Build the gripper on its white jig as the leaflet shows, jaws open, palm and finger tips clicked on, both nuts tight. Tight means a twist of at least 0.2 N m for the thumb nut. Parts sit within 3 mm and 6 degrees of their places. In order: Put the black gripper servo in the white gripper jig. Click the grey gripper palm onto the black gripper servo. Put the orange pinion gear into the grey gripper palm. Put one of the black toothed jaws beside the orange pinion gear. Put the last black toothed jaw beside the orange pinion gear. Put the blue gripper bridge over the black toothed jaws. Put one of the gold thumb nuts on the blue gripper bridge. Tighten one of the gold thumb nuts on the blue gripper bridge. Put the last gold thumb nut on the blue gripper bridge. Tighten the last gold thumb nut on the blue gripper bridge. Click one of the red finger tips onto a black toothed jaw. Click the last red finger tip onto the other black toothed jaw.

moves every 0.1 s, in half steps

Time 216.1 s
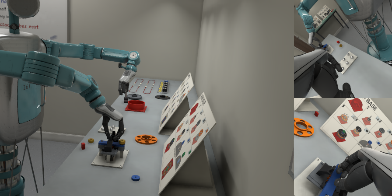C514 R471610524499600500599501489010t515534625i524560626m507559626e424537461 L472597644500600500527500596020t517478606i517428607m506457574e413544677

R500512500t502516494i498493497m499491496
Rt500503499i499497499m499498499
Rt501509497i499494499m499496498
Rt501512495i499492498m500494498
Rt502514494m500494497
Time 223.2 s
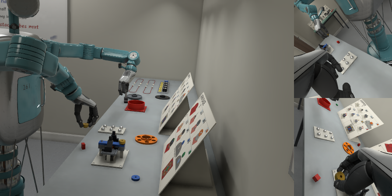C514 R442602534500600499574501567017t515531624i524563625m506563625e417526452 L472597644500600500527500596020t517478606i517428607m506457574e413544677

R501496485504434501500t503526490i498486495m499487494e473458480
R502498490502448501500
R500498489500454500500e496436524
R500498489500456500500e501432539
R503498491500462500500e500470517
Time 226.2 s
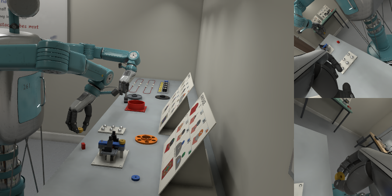C514 R442599512500600500428500431017t515531624i523563625m506563625e429529473 L472596645500600500527500596020t517478606i517428607m506457574e414543677

B521518498
B531527498
B535531498
B533528497
B525521498
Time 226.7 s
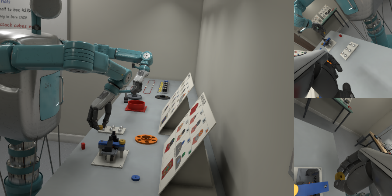C514 R460599525499600500427499431017t515531624i523563625m506563625e445529485 L492597657500600500528500596020t517478606i517428607m506457574e432544688

Rt503525491i498487496 B513510499
R496498499
hold
Rt502523491i499488495m500489495
Rt502522492i499488496
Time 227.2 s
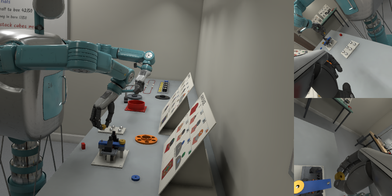C514 R461599525500600500427500431017t515531624i524563625m506563625e448529486 L493597657500600500528500596020t517478606i517428607m506457574e435543690

Rm500490496
Ri498489496
Rt502521492
Rt502521493
hold
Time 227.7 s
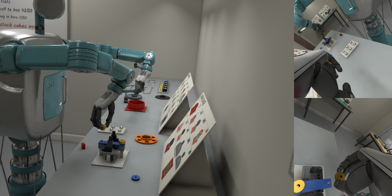C514 R462599525500600500427500431017t514531624i524562625m507563625e448529487 L494597657500600500528500596020t517478606i517428607m506457574e435543690

hold
R502522501501500503500
R504546501502498505500
R504550501
R502538501
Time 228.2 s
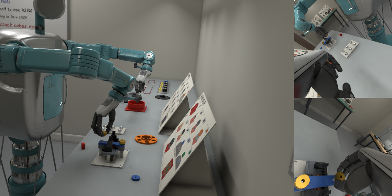C514 R462607526497600501428499431017t514531624i524562625m507563625e449534488 L494597657500600500528500596020t517478606i517428607m506457574e435544690

R501520498
Rt504522492
R500500500
hold
Rt503524491m499489495
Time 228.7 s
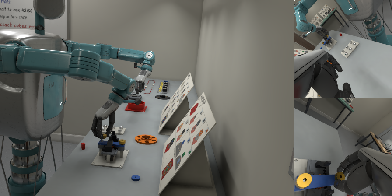C514 R462609526497600501428499431017t515531624i524562625m507563625e449536488 L494597657500600500528500596020t517478606i517428607m506457574e435543690

R498502499503500499500
R499504497504500499500t503524491i497488496m499488495
R497506497t503525491
R496504499t503525490i498487495
R496504501
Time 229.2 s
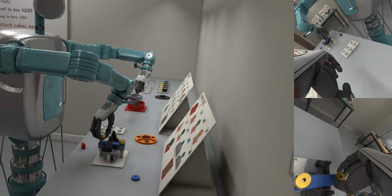C514 R461610525498600503428500431016t515531624i524563625m506563625e449536487 L494597657500600500528500596020t517478606i517428607m506457574e435543690

R496506499
R498508499
R500508500
R500506500
Rt503524491i497487496
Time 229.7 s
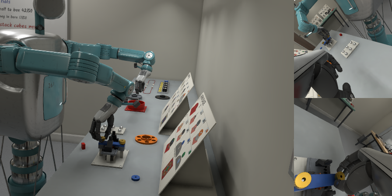C514 R461612525497600503428500431016t515531624i525563625m506563625e449538487 L493597657500600500528500596020t517478606i517428607m506457574e435543690

hold
hold
R500500500497512497500t503522492i498488496e501494503
R497500501495530496500
R497500501495562496500t503521492i498489496m500489495
R498500499498594499500t503520493e488510464
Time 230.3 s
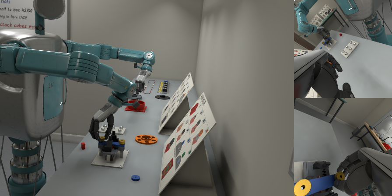C514 R461612525500600500414500450016t515531624i524563625m506563625e449538485 L494597657500600500528500596020t517478606i517428607m506457574e435544690

R499498497500610500500m500490495
R501498498500612500500t503521493m500490496
R498498499502612501500t503523492e463506427
R498498499502612501500
R499498497500612500500e444494418
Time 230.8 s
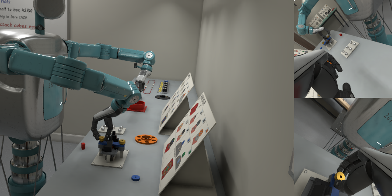C514 R461612525500600500412500548017t515530624i524562625m507563625e440540468 L494597657500600500528500596020t517478606i517428607m506457574e435543690

R498500499500612500500
R498498499500612500500e434486425
R498498499500610500500
R498500499501598498500e445472452
R498500499501584498500
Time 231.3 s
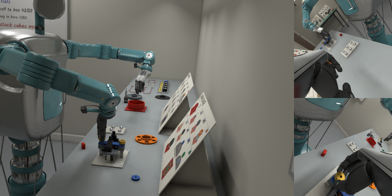C514 R461612525500600499493501600017t515531624i524562625m507563625e424536451 L493597657500600500528500596020t517478606i517428607m506457574e435543690

R500498500501570498500
R499498502503542499500e488474493
R497498501502516501500
Rt504521492
hold
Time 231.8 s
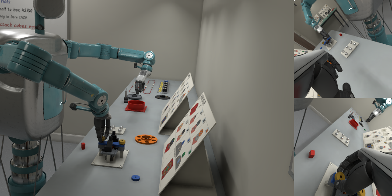C514 R460612525500600500526500596017t515531624i524562625m507563625e421530449 L494597657500600500528500596020t517478606i517428607m506457574e435543690

R500500500500498500500t503516495i498492498m499492497
R500500500500496500500t501506499i499497499m500497499
R500498500500488500500t499500500i500501500m500501500
R501498498498462499500t500499500
R500498500500436500500t500499500i500502500m500502500
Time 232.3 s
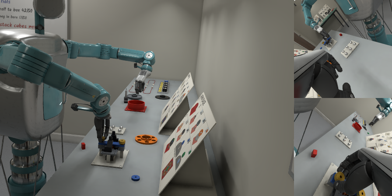C514 R460612524500600500513500599020t515529624i524564625m506565625e422533449 L493597657500600500528500596020t517478606i517428607m506457574e435543690

R501498503502418501500t500498500i500502500m500502500
R502498501500402500500t499498500i500503500m500503500
R502496501500390500500t499498499i500502500e565516562
R501498503500384500500t500498500
R501498503500384500500e564504581
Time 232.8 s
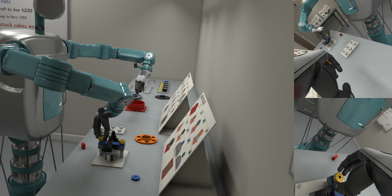C514 R461611525500600501430500572026t514526624i524567625m506568625e435540461 L494597657500600500528500596020t517478606i517428607m506457574e435544690

R499500502498384499500
R500500500499382497500i500501500e550494584
R502502501499382497500
R503502499498384499500e532486571
R500502500496384499500
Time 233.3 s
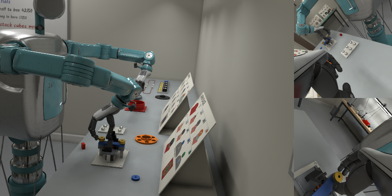C514 R460611525499600502404500473028t515525624i524568625m506568625e447539481 L494597657500600500528500596020t517478606i517428607m506457574e435543690

R500502500497384497500e517480548
R500504500499384497500
R501504498500394500500e506478524
R500502500500436500500
R500500500500478500500
